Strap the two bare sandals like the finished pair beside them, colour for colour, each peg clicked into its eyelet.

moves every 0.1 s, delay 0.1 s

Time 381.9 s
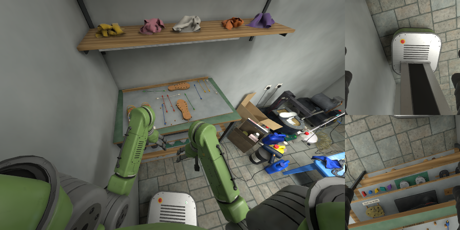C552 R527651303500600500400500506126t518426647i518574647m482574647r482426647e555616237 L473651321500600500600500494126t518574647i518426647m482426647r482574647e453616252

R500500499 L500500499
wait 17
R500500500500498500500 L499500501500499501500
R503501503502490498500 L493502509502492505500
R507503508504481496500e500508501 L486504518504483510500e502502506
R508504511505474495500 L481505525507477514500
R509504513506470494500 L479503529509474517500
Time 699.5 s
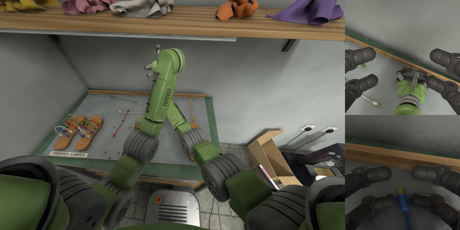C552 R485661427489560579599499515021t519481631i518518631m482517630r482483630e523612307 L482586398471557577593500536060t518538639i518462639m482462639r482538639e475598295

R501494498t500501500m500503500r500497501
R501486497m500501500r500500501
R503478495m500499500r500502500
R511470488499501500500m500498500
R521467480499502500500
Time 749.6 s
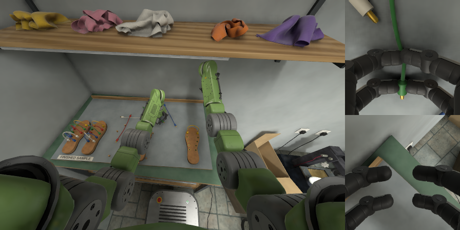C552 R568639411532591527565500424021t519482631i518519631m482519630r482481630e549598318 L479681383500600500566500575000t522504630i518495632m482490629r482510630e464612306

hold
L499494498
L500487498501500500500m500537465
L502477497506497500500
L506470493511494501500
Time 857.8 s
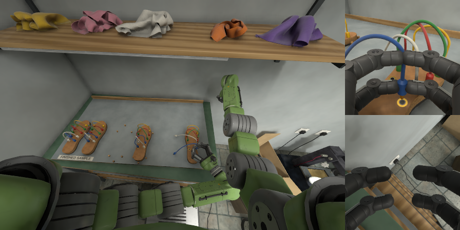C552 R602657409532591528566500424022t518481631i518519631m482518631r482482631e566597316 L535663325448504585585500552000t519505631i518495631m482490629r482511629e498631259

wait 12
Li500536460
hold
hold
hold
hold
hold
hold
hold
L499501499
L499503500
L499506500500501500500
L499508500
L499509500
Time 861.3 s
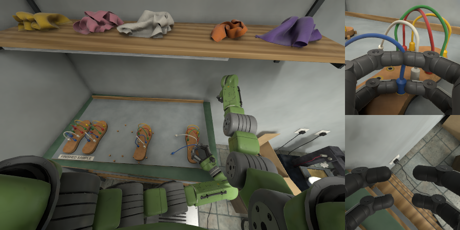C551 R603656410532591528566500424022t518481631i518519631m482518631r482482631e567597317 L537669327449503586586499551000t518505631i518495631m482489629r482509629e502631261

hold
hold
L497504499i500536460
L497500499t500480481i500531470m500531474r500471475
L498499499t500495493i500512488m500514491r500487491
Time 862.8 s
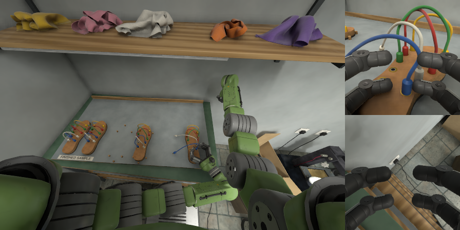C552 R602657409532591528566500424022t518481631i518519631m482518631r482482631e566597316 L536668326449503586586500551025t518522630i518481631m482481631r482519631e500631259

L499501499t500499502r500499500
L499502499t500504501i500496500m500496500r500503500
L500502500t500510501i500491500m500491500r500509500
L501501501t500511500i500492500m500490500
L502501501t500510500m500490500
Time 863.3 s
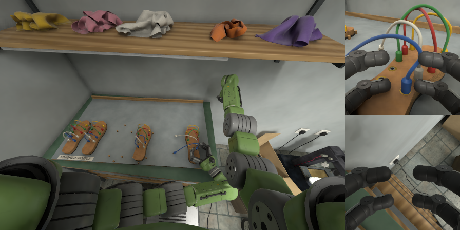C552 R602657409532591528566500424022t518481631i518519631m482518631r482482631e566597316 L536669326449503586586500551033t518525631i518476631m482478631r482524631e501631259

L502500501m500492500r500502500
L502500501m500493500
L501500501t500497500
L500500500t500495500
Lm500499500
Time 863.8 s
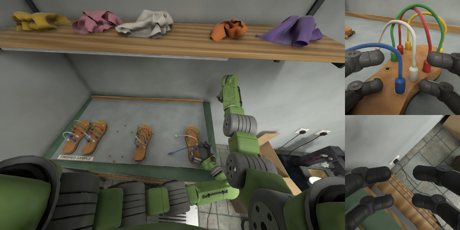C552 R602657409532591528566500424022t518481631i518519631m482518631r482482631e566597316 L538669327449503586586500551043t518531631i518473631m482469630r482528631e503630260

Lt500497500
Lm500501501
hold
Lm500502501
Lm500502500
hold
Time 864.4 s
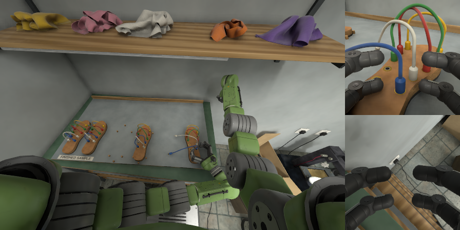C552 R602657409532591528566500424022t518481631i518519631m482518631r482482631e566597316 L538669327449504586586500551039t518527631i518473631m482470631r482528631e503629260

Lm500502500
hold
hold
hold
Lm500502499
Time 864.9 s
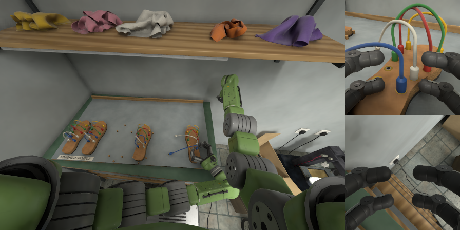C552 R602657409532591528566500424022t518481631i518519631m482518631r482482631e566597316 L538669327449504586586500551038t518527631i518473631m482472631r482528631e503629260

hold
L499499498
L500498495
L504495490
L508492484
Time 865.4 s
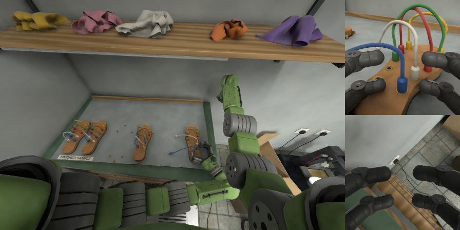C552 R602657409532591528566500424022t518481631i518519631m482518631r482482631e566597316 L538669326449503586586500551038t518527631i518473631m482473630r482528631e503629260

L509484482m500499500
L508477482500501499500
L501466484500505498500
L491457488499509497500
L477452494499512496500
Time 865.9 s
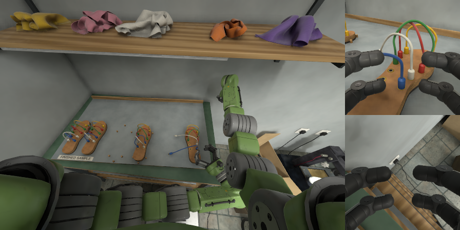C552 R602657409532591528566500424022t518481631i518519631m482518631r482482631e565597316 L542659318452505587588499548038t518527631i518473631m482473630r482528631e500629256

L466452502499513495500e433519494
Re501498501 L458456510500511496500e436518497
L454462517502507497500e444511499
R496493498501501499500 L452468523502503498500
R490487495501501497500 L451474527500501499500
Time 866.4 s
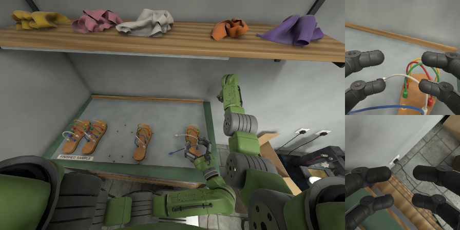C552 R602656409532591528566500424022t518481631i518519631m482518631r482482631e567596316 L526636321471510595595493530038t518527631i518473631m482473630r482528631e469636253

R477477489501502496500 L451479528498501499500
R466468483501503495500 L452483528497501499500
R459469475502504495500 L451485530496501499500
R456474471503505496500 L449486533494501499500
R455482466503506497500 L449489534493502499500
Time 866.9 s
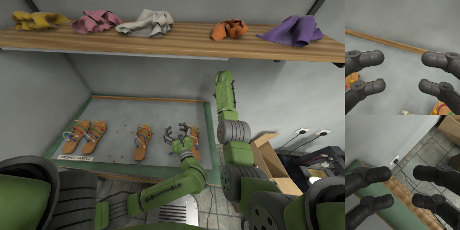C552 R590645403539587529562498422022t518481631i518519631m482518631r482482631e558600308 L502626336473516595596492528038t518527631i518473631m482473630r482528631e449635249

R453485463503506499500 L449490535492502499500
R451491459503506500500 L448491535492502499500
R451494457503506501500 L448492535492502499500
R451498456502506501500 L448494534492503499500
R451500456502506501500 L448495534491503499500
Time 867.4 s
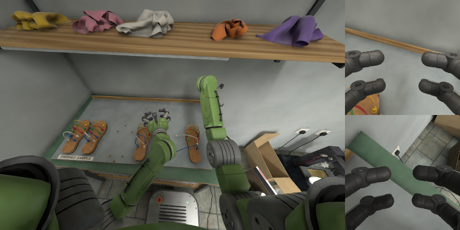C552 R566638384543584531555503416022t518481631i518519631m482518631r482482631e547608291 L476622355477530593597495526038t518527631i518473631m482473630r482528631e445633242

R453503457502507502500 L448495534490504499500
R456504459501507502500 L448495533489505499500
R457507460501506503500 L449496531488506500500
R456509458500506503500 L450497529487508500500
R455511457500506503500 L450498527485512500500
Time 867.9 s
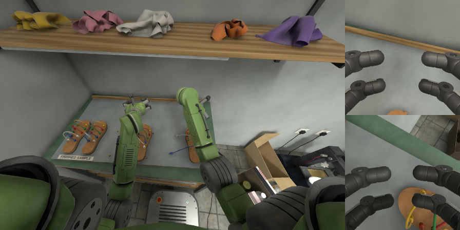C552 R543639363544584531545509411022t518481631i518519631m482518631r482482631e540612275 L450620372485547587598498518038t518527631i518473631m482473630r482528631e453629251

R456512457500507503500e491510484 L449497524482515500500
R457516457499507503500 L457496518484514500500
R456518457498507503500 L470496511487511500500
R457521457497508503500 L484498504492507500500
R458523457496508503500
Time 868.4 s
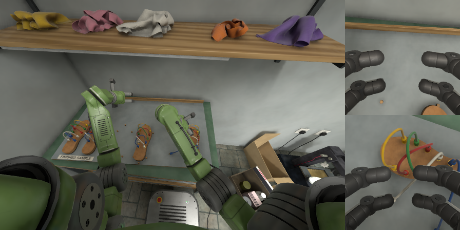C552 R520646341543586526535511407022t518481631i518519631m482518631r482482631e537615265 L429620383503569572600500496039t518527631i518473631m482473630r482528631e446618275

R462526459494508503500
R466529463493508503500
R475532471493507502500e491502501 Le500501500
R485534479493506502500e494506501
R496528488e499508500 Le501499499
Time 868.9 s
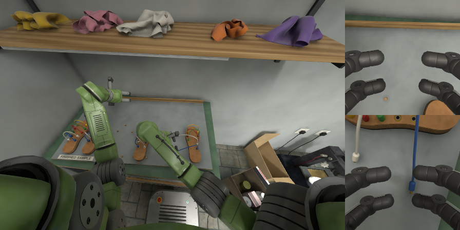C552 R502660322542590513522504402022t518481631i518519631m482518631r482482631e532615263 L427620383505571570600499494039t518527631i518473631m482473630r482528631e445617277

R503519495e502508499
R504508499e502504499
hold
R501500499
hold
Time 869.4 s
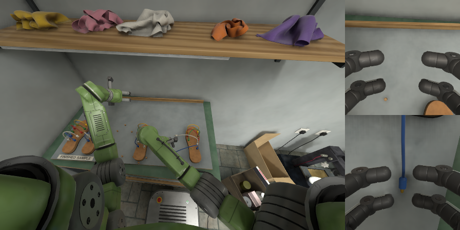C552 R501668319542591508519500402022t518481631i518519631m482518631r482482631e532617263 L427619383505571570600500494039t518527631i518473631m482473630r482528631e445616277

hold
hold
hold
R502500500 L503498498
hold
hold
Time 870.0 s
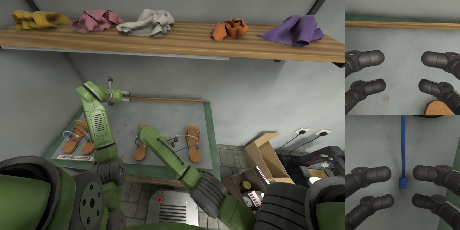C552 R501668319542591508519500402022t518481631i518519631m482518631r482482631e532618263 L428619383505571570600499494039t518527631i518473631m482473630r482528631e445616277

hold
R502502499500502499500
R504505499500504498500
R506510499500505497500e498498503 Le500501500
R508513499501506497500e498499503
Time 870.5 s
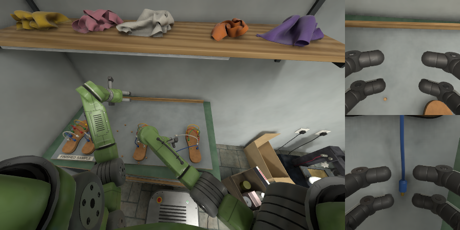C552 R502670319543590506515500401022t518481631i518519631m482518631r482482631e532618263 L428619383505571570600499494039t518527631i518473631m482473630r482528631e445616277

R508515499501505497500e500501502
R508514499501504498500e501504501
R506509500e501504500
R504505499e501504500
R502502499e501502500 Le500498499
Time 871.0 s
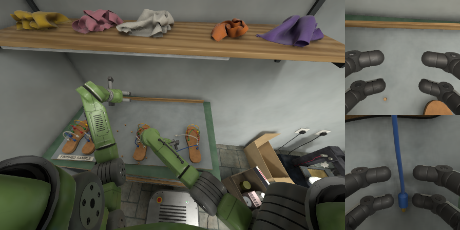C552 R505676319547588504508500400022t518481631i518519631m482518631r482482631e532619264 L428619383505571570600499494039t518527631i518473631m482473630r482528631e445616277

hold
hold
R501500499t500502500i500497500m500497500r500503500
Rt500504500i500495500m500495500r500505500
Rt500504500i500495500m500495500r500505500
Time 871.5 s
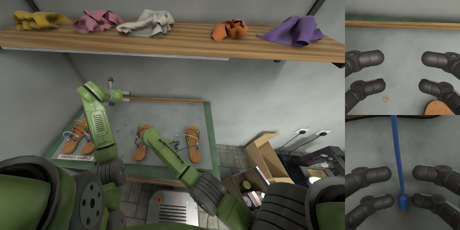C552 R506677319547588504509500400020t518482631i518518631m482517631r482483631e532619264 L428619383505571570600499494039t518527631i518473631m482473630r482528631e445616277

Rt500504500i500495500m500495500r500505500
Rt500503500i500495500m500495500r500505500
Rt500503500i500495500m500495500r500505500
Rt500504500i500495500m500500499r500500499
Rt500504500i500495500m500500499r500500499
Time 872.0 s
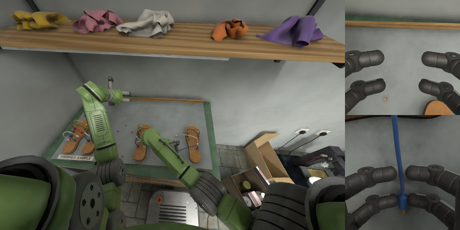C552 R506677319547588504509500400007t518487631i518510631m482512632r482488632e532619264 L428619383505571570600499494039t518527631i518473631m482473630r482528631e445616277

Rt500504500i500495500
Rt500504500i500494500
Rt500505499i500494499
Rt500505499i500493498
Rt500511492i500483487m500483490r500517490
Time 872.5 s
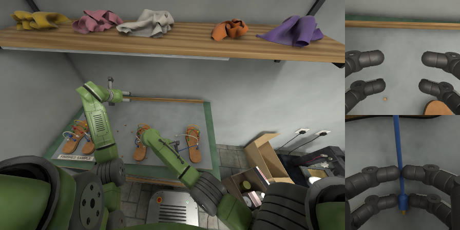C552 R506677319547588504509500400001t518491632i518507633m482513631r482487631e532619264 L428619383505571570600499494039t518527631i518473631m482473630r482528631e445616277

Rt500521482i500470471m500470476r500530476
Rt500527473i500463456m500463463r500537463
Rt500526476i500463459m500465466r500536465
Ri500464461m500465467r500535467
Ri500463461r500536467
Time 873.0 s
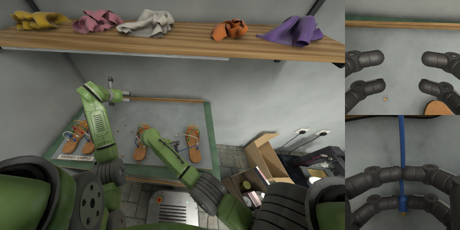C552 R506677319547588504509500400000t519494629i518506630m482510629r482489629e532619264 L428619383505571570600499494039t518527631i518473631m482473630r482528631e445616277

Rt498525477i500461460m500464467r500537466
R501498499500499499500m500463466
R503493500502496497500
R506486502506492493500t497524477i500460459r500538465
R512477503511486487500
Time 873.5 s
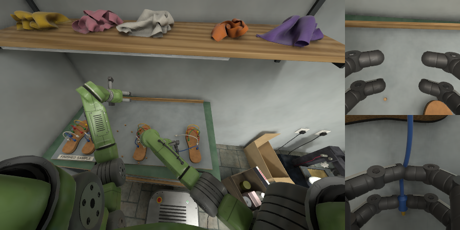C552 R506675320550587508512502401000t521496628i518507631m482510629r482489629e532619263 L428620383505571570600499494039t518527631i518473631m482473630r482528631e445616276

R517471505515480481500m500463465
R521472506516477477500t497525476i500460458m500462464r500539464e515503478
R523476506517476476500i500461457e521509477
R524483506517476475500
R524489506516477475500t497526474r500539462
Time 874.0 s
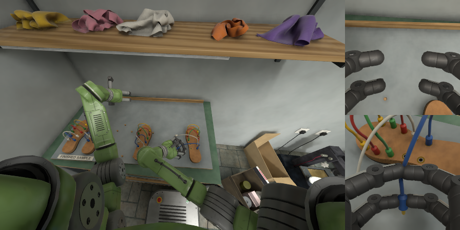C552 R516661324565558549551516415000t521496630i518506632m482510630r482490630e539618254 L428619383505571570600499494039t518527631i518473631m482473630r482528631e445616277

R523496506515479475500i500461456m500461462
R522500506515480476500t497526473
R520504506514482478500
R518506508512484480500
R515507511509488485500
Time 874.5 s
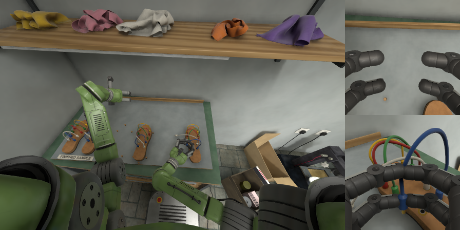C552 R526659329557516581581506442000t521496631i518506632m482510631r482490631e554624244 L428619383505571570600499494039t518527631i518473631m482473630r482528631e445616277

R512507513505492491500
R508505510502497496500
R505504506501499499500
R502502502
hold
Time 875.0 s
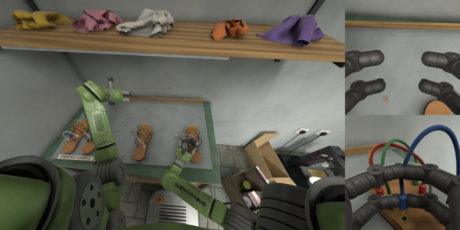C552 R531662335550504587587500450000t521496630i518506632m482510631r482490631e557627241 L428619383505571570600499494039t518527631i518473631m482473630r482528631e445616277

hold
R501501499
R501504499
R501507498500499501500
R501509498501499501500
R501510498
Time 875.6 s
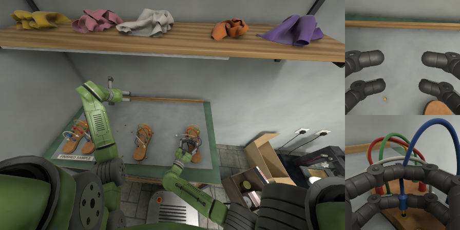C552 R531664334549504587587501451000t521496630i518506632m482510631r482490631e557627241 L428619383505571570600499494039t518527631i518473631m482473630r482528631e445616277

R501510499
R501511499
R501512499
R502511500m500461461
R502511500
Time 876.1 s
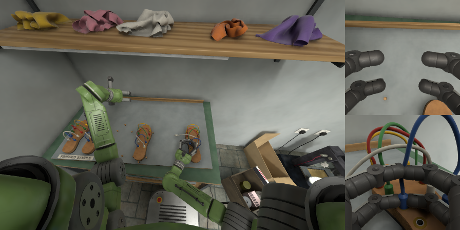C551 R530667335549503587587502451000t521496630i518506632m482511631r482490631e556629243 L428619383505571571600500494039t518527631i518473631m482473630r482528631e445616278

hold
hold
R503505500t497526475i500461456m500461461r500538462
R503500500t497521482i500469470m500468473r500531474
Rt498504493i500491489m500489491r500511491
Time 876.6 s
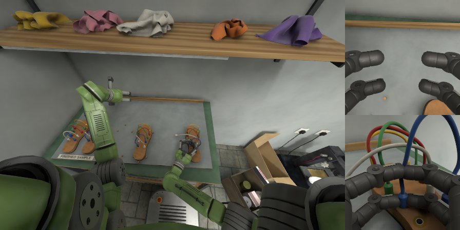C551 R531667335549503587587501451000t521496632i518506633m482510631r482490631e556629243 L428619383505571571600499494039t518527631i518473631m482473630r482528631e445616278

R502500500t498488498i500510497m500506499r500494499
R502500500t498484500i500513498m500509500r500491500
Rt498484500i500514498m500509500r500490500
Ri500509500r500492501
Rt500499499i500503500m500506500r500498500
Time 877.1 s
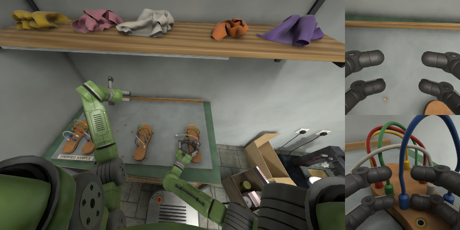C552 R531667334549503587587501451022t518480631i518518630m482517630r482482630e557629242 L428619383505571570600500494039t518527631i518473631m482473630r482528631e445616277

Rt500502500i500499501m500505501
Rt500503501
R499499496
R497498493m500502501
R494493487m500501501
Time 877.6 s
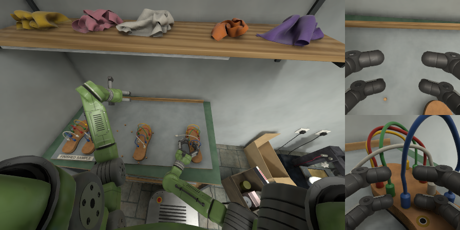C552 R530667333549503587587501451021t518481631i518518631m482521630r482481630e557629242 L428619383505571570600499494039t518527631i518473631m482473630r482528631e445616277

R491488481m500498500
R489480479500500501500m500497500
R490472481500500502500
R494461486500502509500m500498500
R499453491500503517500e515488495
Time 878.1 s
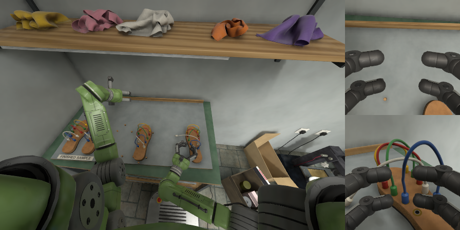C552 R526657325549505587587503451021t518481631i518518631m482519631r482481630e560626241 L428619383505571570600499494039t518527631i518473631m482473630r482528631e445616277

R499450501499505526500
R497451511497507532500
R489464523493511532500
R482481532490513528500
R475499538488516523500
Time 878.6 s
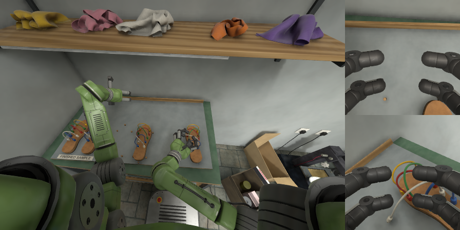C552 R523637330550536579569538439021t518481631i518518631m482519631r482481630e560619241 L428618383505571570600500494039t518527631i518473631m482473630r482528631e444616277

R472513539487519518500
R472523536487523514500
R474528531487525512500
R478529525488527511500e450478558
R482529518489531511500e457473558
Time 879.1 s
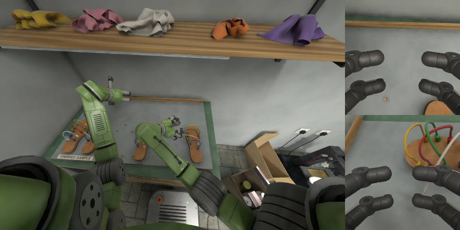C552 R510646347560566545528536411021t518481631i518518631m482519631r482481630e531615264 L428619383505571570600500494039t518527631i518473631m482473630r482528631e445616277

R487529511489534511500
R492527504490536511500
R498523498492534510500
R505522494495527508500
R510521492497518506500
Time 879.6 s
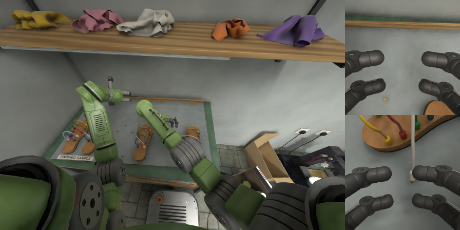C552 R505661350560580495466520408021t518481631i518518631m482519631r482481630e515604290 L428619382505571570600499494039t518527631i518473631m482473630r482528631e446616276

R511517493499509504500
R508511496
R505506497
hold
hold
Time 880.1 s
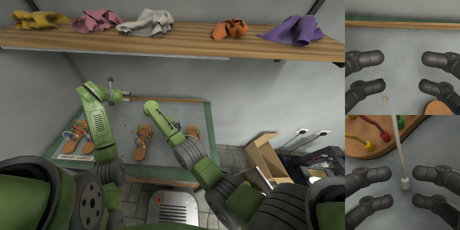C552 R508668348555582487455517412021t518481631i518518631m482519631r482481630e518608293 L428619383505571570600499494039t518527631i518473631m482473630r482528631e445616276

hold
R502501498499499498500
R504504497497499496500
R507509496495500494500
R509512496495500493500
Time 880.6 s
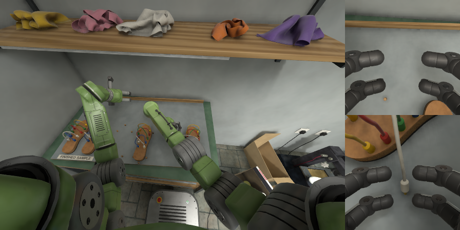C552 R509669347559580485456516412021t518481631i518518631m482519631r482481630e517607294 L428619383505571570600499494039t518527631i518473631m482473630r482528631e445616276

R510513495496500494500
R509511496
R507507496500500499500
R505503497
R503501498
